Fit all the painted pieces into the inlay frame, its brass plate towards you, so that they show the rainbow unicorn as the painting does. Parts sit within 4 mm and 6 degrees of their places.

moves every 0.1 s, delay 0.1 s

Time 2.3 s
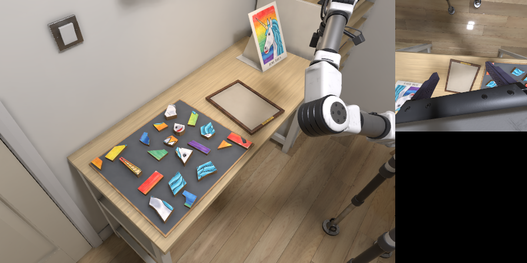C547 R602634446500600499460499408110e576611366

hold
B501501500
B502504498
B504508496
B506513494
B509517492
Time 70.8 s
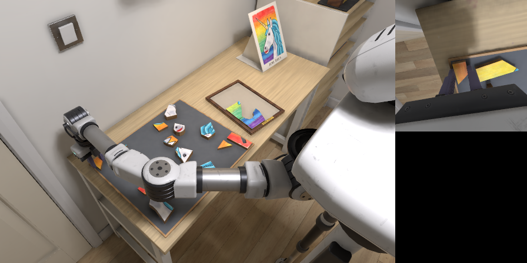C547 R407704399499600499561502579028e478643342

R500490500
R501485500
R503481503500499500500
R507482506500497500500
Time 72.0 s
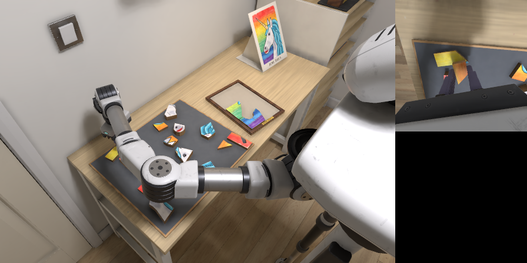C547 R432695417499600498537502593028e479636338

R559500542500481500500e499501519
R559500542501481500500e499501524
R558500542501481499500
R558500541500481499500
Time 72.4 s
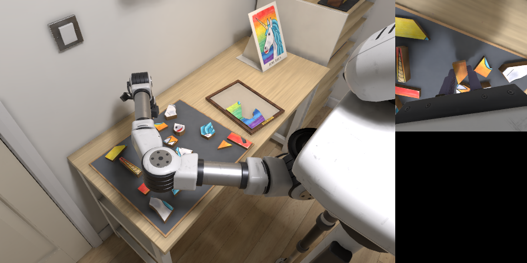C547 R457695434499600499511502599028e478635345

R558500542500481500500
R558500542500481500500
R558500542500482500500
R558500541500482500500
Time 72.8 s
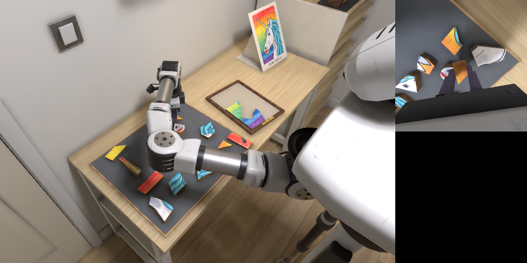C547 R480695451499600499485501599028e480634360

R558500542501481500500
R557501541501481500500
R555503540500482499500
R552506537500483499500e522506546
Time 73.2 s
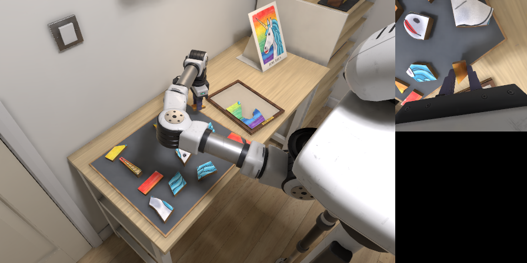C547 R504695468499600499460500591028e485633379

R546509532500485500500e521509539
R538512527501488500500
R527511520501491500500
R519511514500494500500
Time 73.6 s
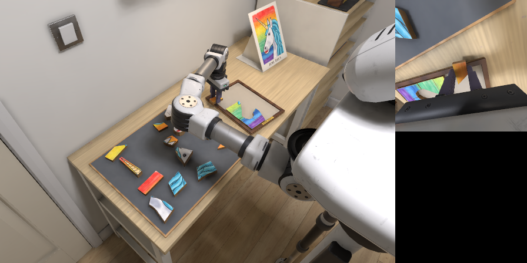C547 R523698481499600499441500581028e494635395

R510507508500497500500
R505504504
R501501501
hold
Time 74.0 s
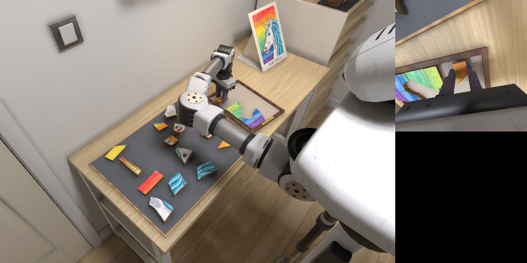C547 R529702485499600499437500577028e497637400

hold
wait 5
R500501500499500501500
R500502500
R500503500
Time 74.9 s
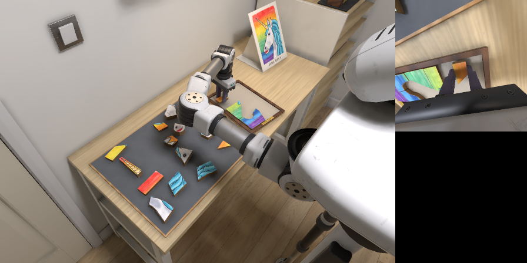C547 R529702485498600498437500577028e497637400

R500503500
R500503500
R500503500501500499500
R500504499
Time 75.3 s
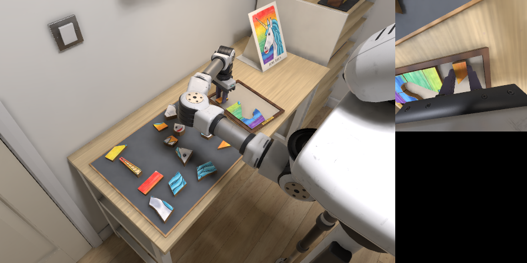C547 R529703485498600498437500577028e498637401

R499503499501500499500
R499503500
hold
hold
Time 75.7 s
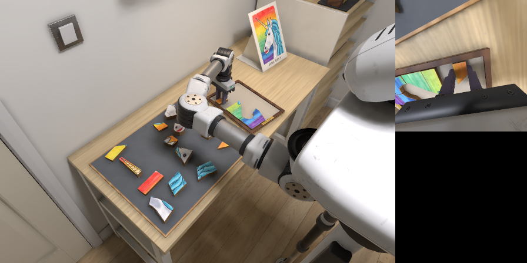C547 R529704485499600499437500577028e497638400

R500500500
hold
hold
R500500500500500500514
R500500500500500500504
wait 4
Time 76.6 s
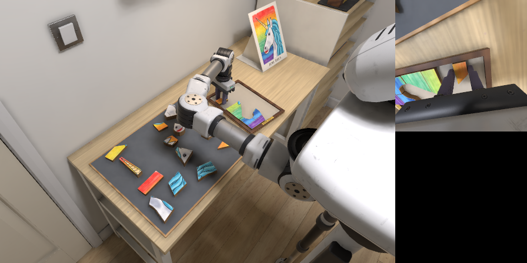C547 R529704485499600499437500577032e497638400

R500499500
R500498500
R500493500
R500487500
R500482498500501500500
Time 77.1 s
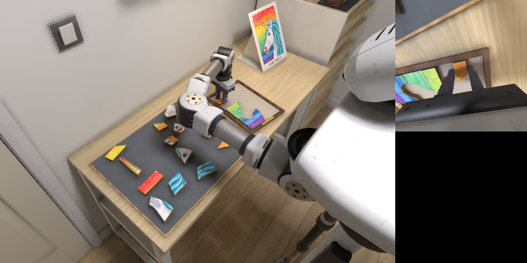C547 R529703485499600500437500577032e497638400

R501480495500503500500
R502483490500506500513
R504488483500511500500
R506494474500517500500
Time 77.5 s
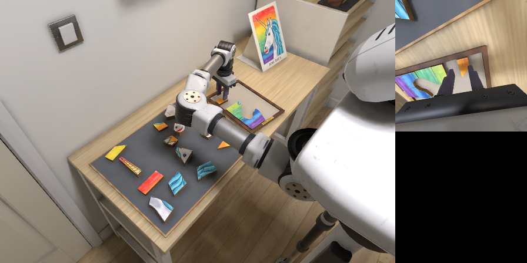C547 R529695482499600500441500581032e496634398

R508497465500523500500
R510499456500528500500
R512500450500533500500
R513500445500536500500
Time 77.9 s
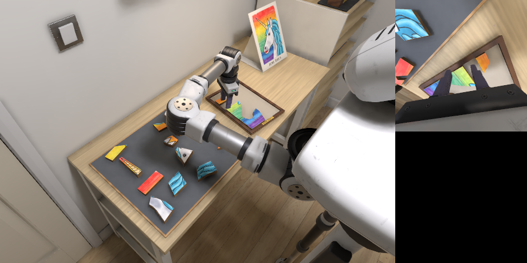C547 R533694467499600500472500596045e490632388

R513500443499537500500
R513501444499536500500
R513503447499534500500e488506466
R511505453499531499500
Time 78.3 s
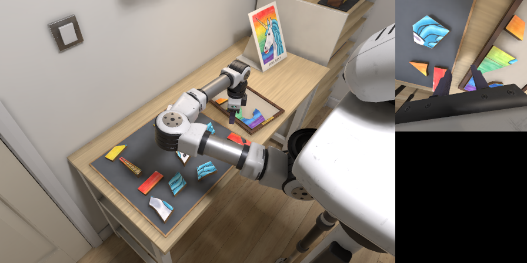C547 R538695444499600500523500597045e483632373

R509507461499526499500
R507507470499520500500
R506507478500514500500
R504505486500509500500
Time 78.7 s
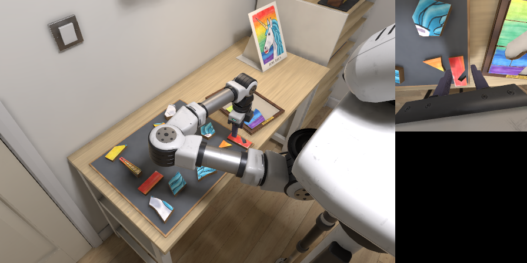C547 R541697429499600500554501584045e480634362

R502503493
R500501498499502500500
hold
R500500500
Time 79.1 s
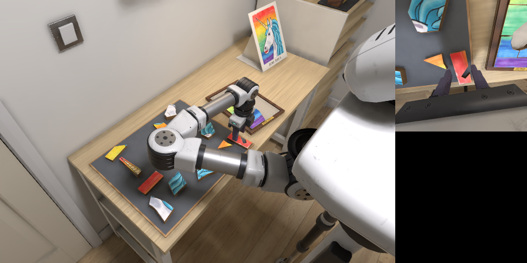C547 R542698426499600499559501581045e480635360

hold
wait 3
R500502500
R500505500
R500508500501500499500
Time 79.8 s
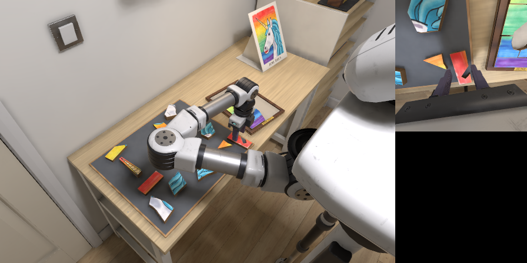C547 R542699426499600499559501581045e480635360

R500509500
R500510500
R500510500
R500509500
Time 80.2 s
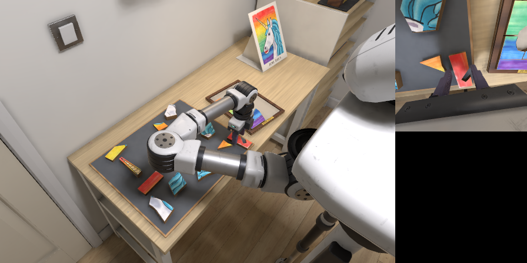C547 R542703426500600500559500581045e480637360

R500506500
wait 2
R500500500500500500460
R500500500500500500460
R500500500500500500460
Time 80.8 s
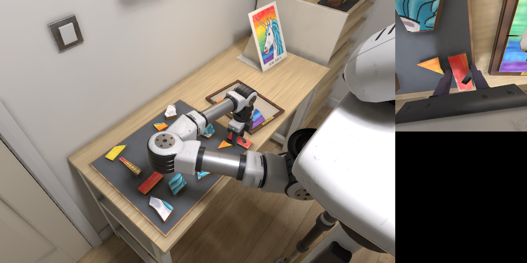C547 R542705426500600500559500581045e480638360

hold
R500500500500500500490
R500500500500500500490
R500500500500500500490
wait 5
R500498500
R500495500
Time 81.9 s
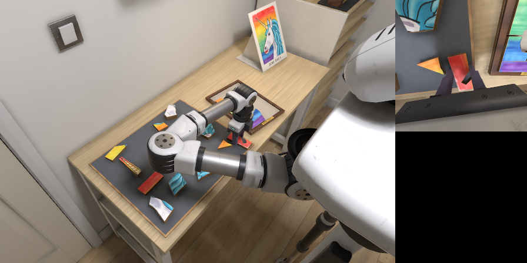C547 R542705426500600500559500581037e480638360

R500488500
R500483501
R499480504500503500500
R498482508499507501500
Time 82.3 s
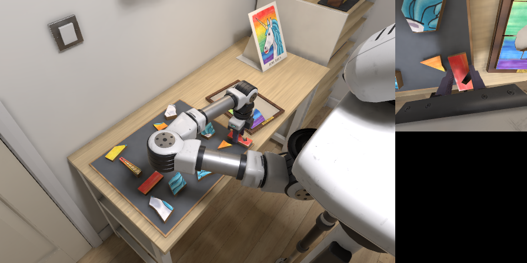C547 R542700427500600500559500581037e480636360

R497487516500512501500
R496494524500518500500
R494498534500525500500
R493500542500531500500e507509530
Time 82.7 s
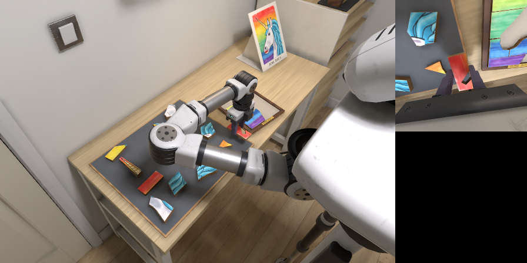C547 R541695433500600500571501570037e481634364

R492500548500535500500
R491500552500538500500
R490500554501540500500
R490500554501540500500
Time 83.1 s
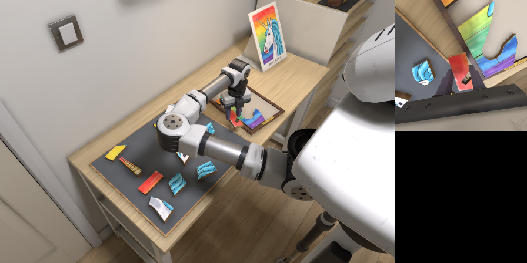C547 R538695451500600498596501529037e485636378

R490501554501540500500
R491501554501540500500
R491503553501539500500
R491504550501537500500
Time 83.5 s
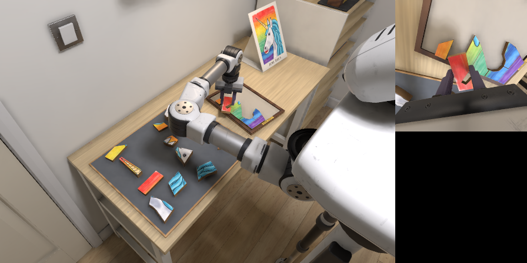C547 R534695474500600498596500473037e492638393

R492507544501533501500
R493509537501528501500
R495510527500521501500
R496509519500514500500
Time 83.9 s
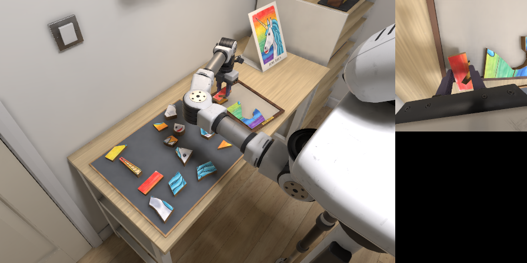C547 R531697492499600498574499432037e502640406

R498506511501508500500
R498503506501504500500
hold
hold
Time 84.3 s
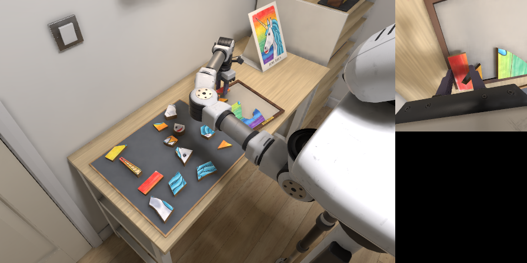C547 R530700497499600499563500422037e506641410

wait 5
R501500500
R501501499
R501502499501500501500
R500502500
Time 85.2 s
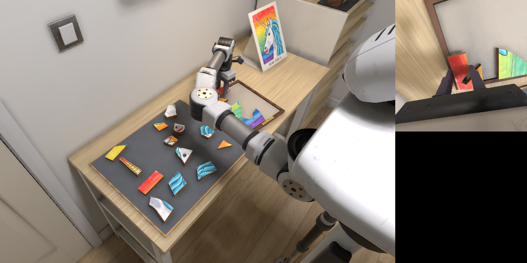C547 R530700497499600499563500422037e506641410

R500502500500500500500
R500503500
R500504499
R501504499
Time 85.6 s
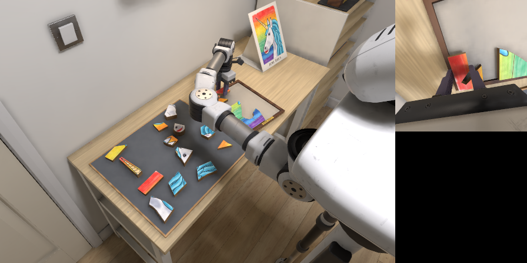C547 R530701497499600499563500422037e505641410

R501504499
R500504500
R499504500499500500500
R498503500499499500500
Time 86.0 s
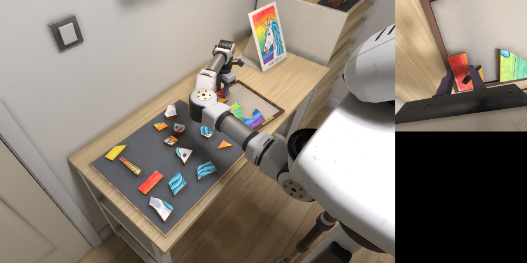C547 R530703497499600499563500422037e505642409

R499502500
R500502500
hold
hold
